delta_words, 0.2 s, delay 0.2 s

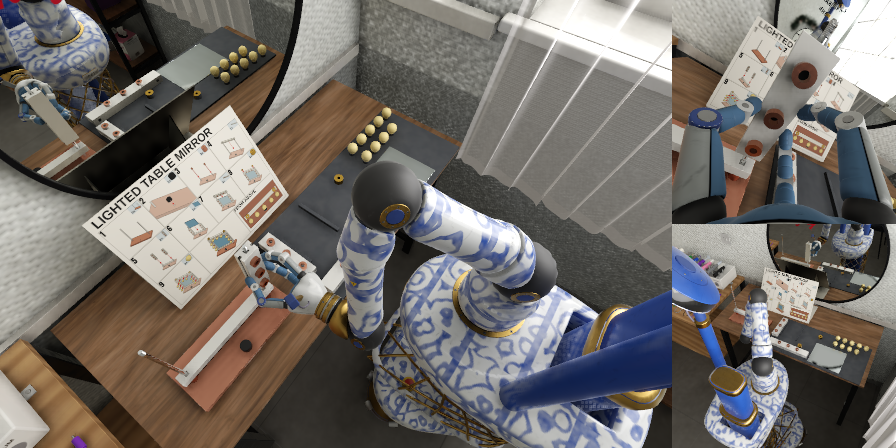R -154 727 322, -85 -2 52, 52 -2 85, 40, tips 0 -37 147, 19 14 144, -20 14 144. Base. Camera 905, 0 86 51, 100 0 0

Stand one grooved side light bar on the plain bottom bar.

R down 32 ccw 1 close 15t500511497i500493499m499497500 B500500500
